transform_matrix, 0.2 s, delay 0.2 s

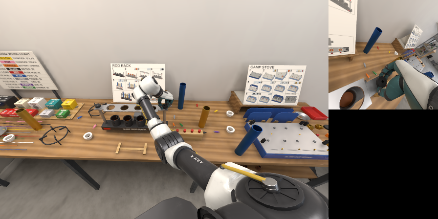R 593 -325 252, 0 1 -100, 13 -99 -1, 26, tips 13 25 124, 24 66 126, 6 66 125, -10 41 57, -21 40 52. Base. Head -28 42. Camera 65 -42 763, 66 -35 -67, -47 -88 0
matrix: 0.992 0.127 0.003 0.593 0.127 -0.992 0.012 -0.325 0.004 -0.012 -1.000 0.252; gripper: 0.026; thumb: 0.013 0.025 0.124; index: 0.024 0.066 0.126; middle: 0.006 0.066 0.125; ring: -0.010 0.041 0.057; little: -0.021 0.040 0.052
base: 0.000 0.000 0.000
head: -0.487 0.733

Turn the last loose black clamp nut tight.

matrix: 0.979 -0.202 0.001 0.594 -0.202 -0.979 0.005 -0.324 0.000 -0.005 -1.000 0.254; gripper: 0.012; thumb: 0.018 0.038 0.121; index: 0.023 0.057 0.124; middle: 0.006 0.061 0.123; ring: -0.010 0.043 0.056; little: -0.022 0.042 0.051
